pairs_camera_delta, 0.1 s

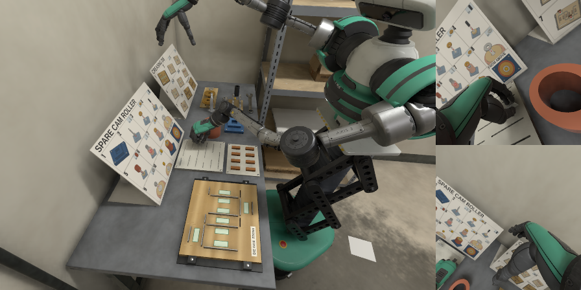R -148 -372 725, 0 74 67, -100 0 1, 96, tips 15 -12 123, 21 106 124, 4 106 125, -13 107 122, -28 104 102. L -83 -22 932, -13 74 66, 99 15 2, 9, tips 15 -34 124, 24 -59 125, 6 -59 126, -10 -40 66, -22 -39 60. Base. Camera 657, 3 -73 -68

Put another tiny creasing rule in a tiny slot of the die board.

R: position x=+0 y=+0 z=+0 | L: position x=-1 y=+3 z=+2 rotation rx=+0.0 ry=-0.2 rz=-0.2 grip=-9 thumb thumb_x=+0 thumb_y=-5 thumb_z=+0 index index_x=+0 index_y=+5 index_z=+0 middle middle_x=+1 middle_y=+5 middle_z=-1 ring ring_x=+0 ring_y=+0 ring_z=-1 little little_x=+0 little_y=+0 little_z=+0 | base forward=+0 left=+0 turn_left=+0.0
